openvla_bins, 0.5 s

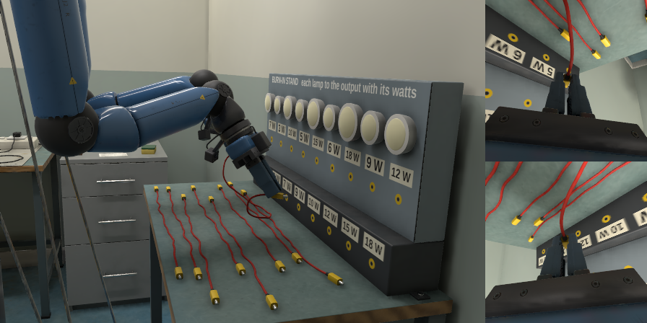R 62 58 929, 53 85 -2, 34 -18 92, 11. L -20 -35 1259, 34 71 62, -78 -15 61, 11. Base. Camera 361, 3 -98 -20

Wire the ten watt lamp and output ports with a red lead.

134 152 155 130 57 115 1 156 122 95 126 199 142 0 128 128 128
